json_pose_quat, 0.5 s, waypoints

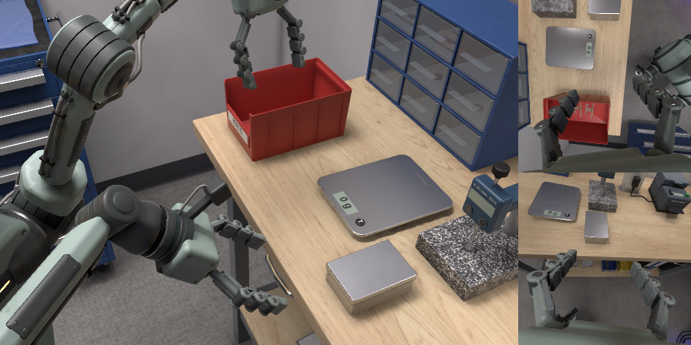R 490 172 147, 62 43 -65, 57 -82 0, 100. L 386 499 255, 27 -16 -95, -49 -87 0, 100. Camera 632 -253 729, -26 70 -67, 94 35 0
{"right": {"position": [0.490, 0.172, 0.147], "rotation": [0.122, -0.868, -0.271, -0.397], "gripper": 0.100}, "left": {"position": [0.386, 0.499, 0.255], "rotation": [0.041, 0.954, -0.252, 0.155], "gripper": 0.100}}

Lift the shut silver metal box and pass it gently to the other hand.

{"right": {"position": [0.550, 0.238, 0.070], "rotation": [0.201, -0.786, -0.325, -0.486]}, "left": {"position": [0.395, 0.508, 0.239], "rotation": [0.083, 0.908, -0.351, 0.214]}}
